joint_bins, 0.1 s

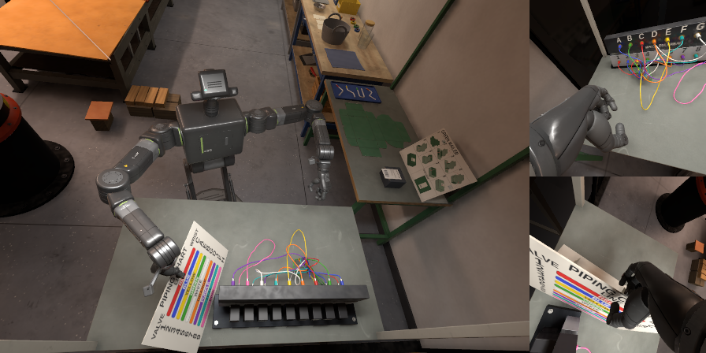R joints 108 37 -105 65 100 -99 151, 571 -292 1093, 28 40 -87, -50 -72 -49, 21, tips 17 21 106, 17 72 108, 6 43 73, -10 40 66, -22 39 60. L joints 99 95 -96 116 86 -51 39, 409 396 1055, 6 -36 -93, -99 -17 0, 15, tips 17 -26 107, 18 -68 108, 7 -43 74, -10 -40 66, -22 -39 60. Torso joints 341. Base. Camera 826 -198 2057, -48 33 -81, 37 92 15

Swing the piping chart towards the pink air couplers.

128 128 128 128 128 128 128 52 129 130 128 128 126 128 128 128 128 128 128 128 128 128 128 128 128 128 128 128 128 128 39 128 128 128 128 128 128 128 128 128 128 128 128 128 128 128 128 128 128 128
